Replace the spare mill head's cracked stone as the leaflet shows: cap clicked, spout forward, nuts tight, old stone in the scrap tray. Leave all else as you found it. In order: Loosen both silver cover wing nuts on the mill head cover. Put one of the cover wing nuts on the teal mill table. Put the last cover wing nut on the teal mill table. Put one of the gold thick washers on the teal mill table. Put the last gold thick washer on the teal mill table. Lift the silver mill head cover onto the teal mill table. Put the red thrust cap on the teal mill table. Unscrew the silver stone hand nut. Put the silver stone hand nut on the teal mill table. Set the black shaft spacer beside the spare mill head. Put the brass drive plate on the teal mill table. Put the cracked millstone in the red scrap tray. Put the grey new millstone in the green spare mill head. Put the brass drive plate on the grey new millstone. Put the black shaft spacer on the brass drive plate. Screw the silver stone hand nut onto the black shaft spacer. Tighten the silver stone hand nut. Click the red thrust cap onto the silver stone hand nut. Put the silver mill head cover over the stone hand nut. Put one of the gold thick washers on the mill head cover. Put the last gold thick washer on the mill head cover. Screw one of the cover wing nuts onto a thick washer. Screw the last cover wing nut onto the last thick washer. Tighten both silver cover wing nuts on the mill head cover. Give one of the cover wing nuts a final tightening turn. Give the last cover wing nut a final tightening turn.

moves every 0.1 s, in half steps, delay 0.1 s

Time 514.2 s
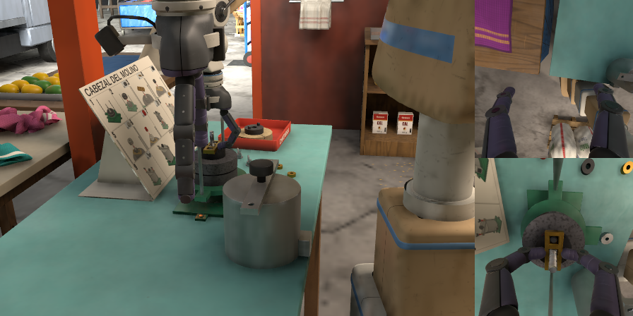C521 R481603526500600500598500478023t500480630i500519630e515504556 L485551375500600500503500600127t500575646i500426647e526473343

R503494500t500493500i500508500
R503490500t500495500i500506500
R503466500t500498500
R504438505
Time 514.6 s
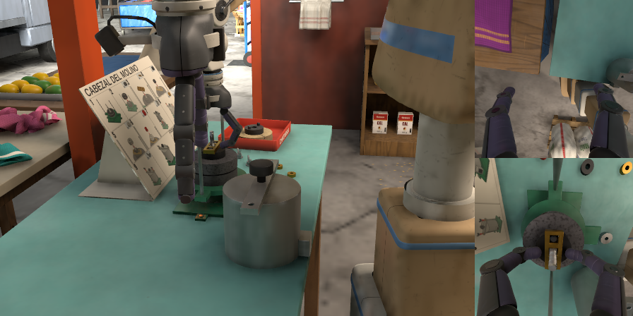C521 R481602526500600500598500478037t500472630i500526630e516502557 L485551375500600500503500600127t500575646i500426647e526473343

R515410519
R531392536
R551400561e547432565
R563420580e561432571
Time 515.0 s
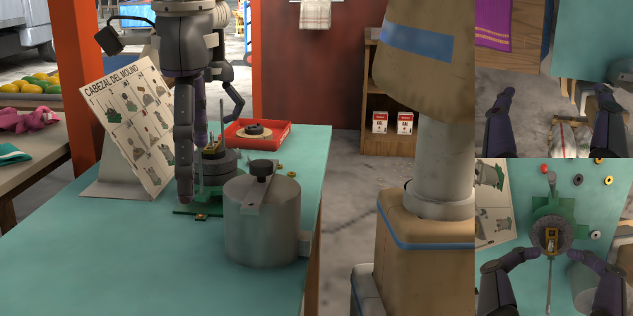C521 R485583531499600500598501478037t500473630i500527630e522490567 L485551375500600500503500600127t500575646i500426647e526473343

R574444594
R580468598
R574506590
R561544577500502497500
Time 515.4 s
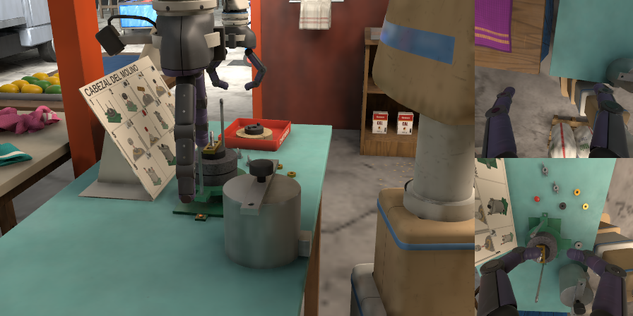C521 R497573547499600500598501478037t500473630i500527630e535484581 L485551375500600500503500600127t500575646i500426647e526473343

R543586551
R521612524
R509626508
R503626500
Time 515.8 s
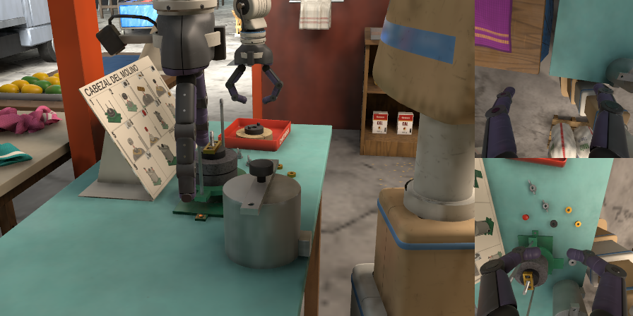C521 R506592559501600500597499477038t500473630i500527630e541497587 L485551375500600500503500600127t500575646i500426647e526473343

R502630499
R502622499
R504592499
R503560498
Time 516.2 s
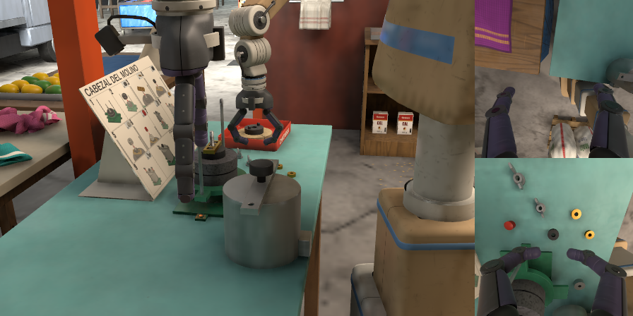C521 R506616559502600500597499477038t500473630i500527630e536508583 L485551375500600500503500600127t500575646i500426647e526473343

R500532497e498528491
R502516499500500503500e507524499
R502504499
R502500499
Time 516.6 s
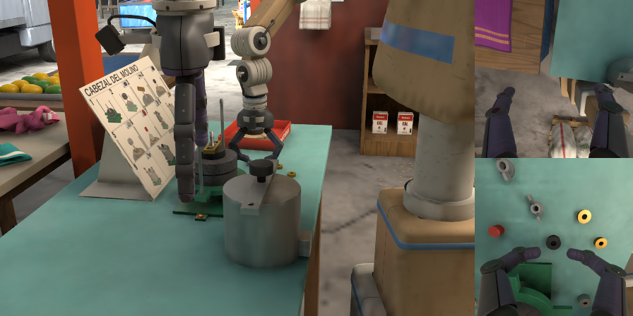C521 R506625559501600500597499478038t500473630i500527630e536515582 L485551375500600500503500600127t500575646i500426647e526473343

hold
R502498499
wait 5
R502498499
hold
hold
R502496499
R502500499
R502516499
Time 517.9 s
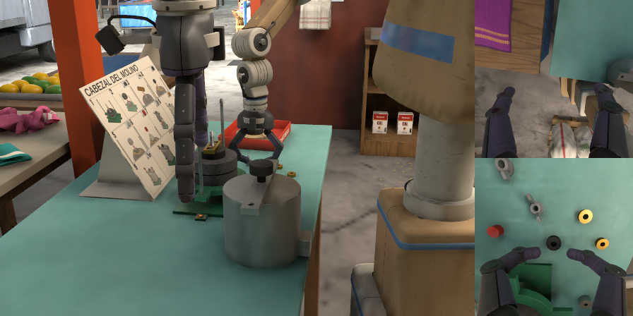C521 R506626559500600500597500478038t500473630i500527630e536515582 L485551375500600500503500600127t500575646i500426647e526473343

R504532499
R503534500
R502528499
R502514499
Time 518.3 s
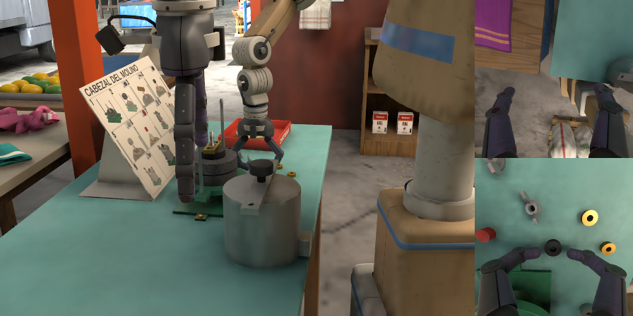C521 R506632559500600500597500477038t500473630i500527630e535520579 L485551375500600500503500600127t500575646i500426647e526473343

hold
R503498500i500500501
hold
hold
hold
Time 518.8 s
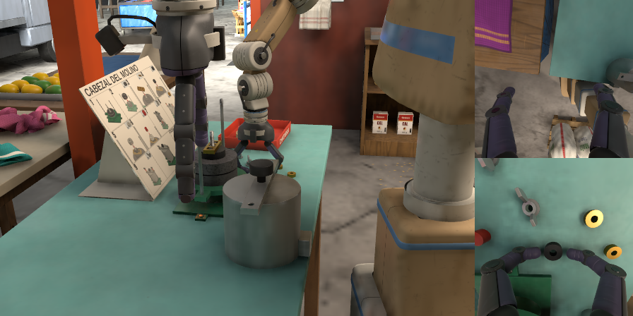C521 R506633559500600500597500477037t500473630i500526630e535520579 L485551375500600500503500600127t500575646i500426647e526473343

Rt500505500i500495500
hold
hold
Rt500502500i500496500
Rt500502501i500496501
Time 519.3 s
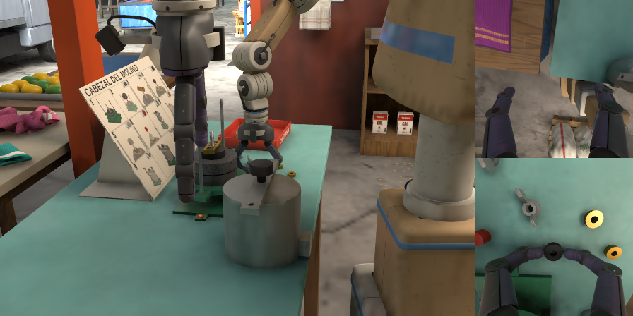C521 R506634559500600500597500477027t500477630i500521630e535520579 L485551375500600500503500600127t500575646i500426647e526473343

Rt500497501i500496501
Ri500495500
Rt500497500i500495500
Ri500495500
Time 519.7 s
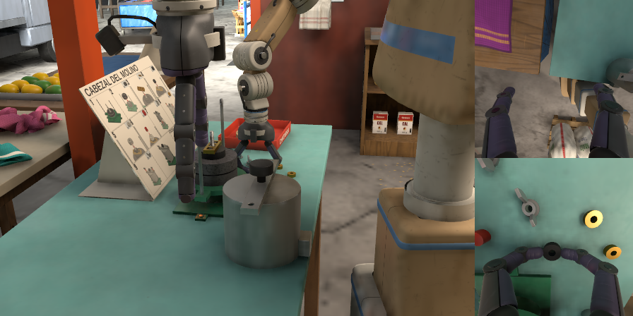C521 R506633559500600500597500477024t500475630i500516630e535520579 L485551375500600500503500600127t500575646i500426647e526473343

Rt500503499i500498499
Rt500508498i500494497
Rt500511496i500489494
Rt500510496i500487493
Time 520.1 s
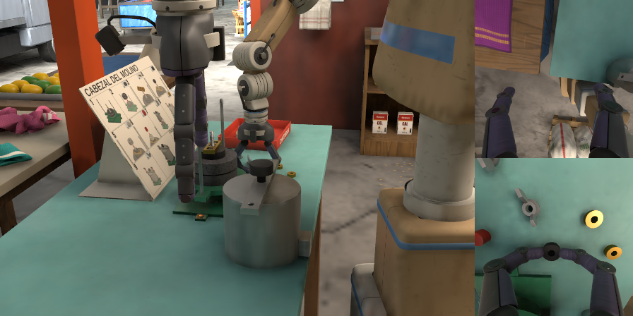C521 R506634559500600500597500478021t500478629i500515630e535520579 L485551375500600500503500600127t500575646i500426647e526473343

Rt500510496i500486492
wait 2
R502496499
R502490499
R500470500
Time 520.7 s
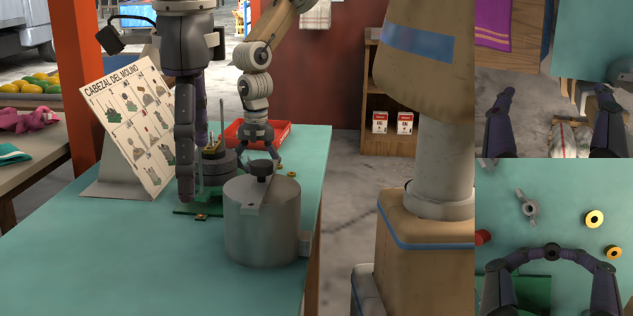C521 R506634559500600500597500478020t500479630i500516630e535520579 L485551375500600500503500600127t500575646i500426647e526473343

R502444499
R503416490
R504396479
R506392462e497442510
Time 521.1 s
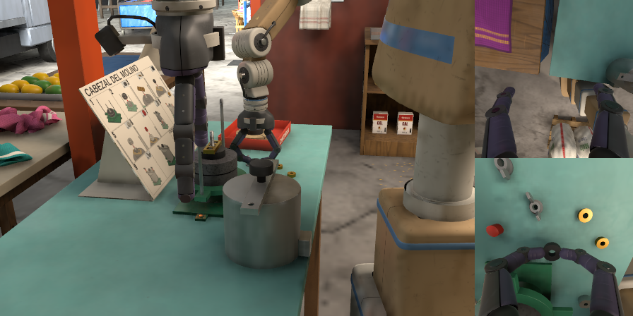C521 R506623558499600500597500478020t500479630i500516630e537514582 L485551375500600500503500600127t500575646i500426647e526473343

R508392445
R507402428
R498414417
R477424413
